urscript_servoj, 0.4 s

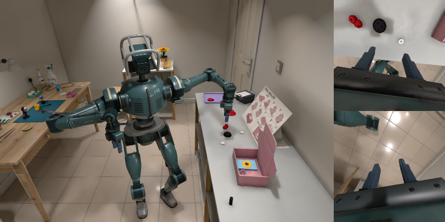R joints 91 69 -78 137 100 -99 -41, 307 -243 203, 0 0 -100, 94 34 0, 45. L joints 82 111 -77 122 96 -93 72, 256 484 181, -1 -1 -100, 87 -49 0, 65. Torso joints 382. Base. Camera 1267 -281 935, -82 29 -49, 36 93 -5
servoj([1.5928, 1.1985, -1.3672, 2.3863, 1.7383, -1.7222, -0.7221]) # right
rq_move(151) # right
servoj([1.4234, 1.9354, -1.3504, 2.1261, 1.6689, -1.6187, 1.2561]) # left
rq_move(105) # left
set_torso([0.382])
set_base([0.000, 0.000, 0.0000])

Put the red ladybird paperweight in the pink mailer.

servoj([1.5934, 1.1999, -1.3665, 2.3889, 1.7384, -1.7219, -0.7209]) # right
servoj([1.4238, 1.9368, -1.3502, 2.1272, 1.6692, -1.6191, 1.2559]) # left
set_base([0.014, 0.010, 0.2383])
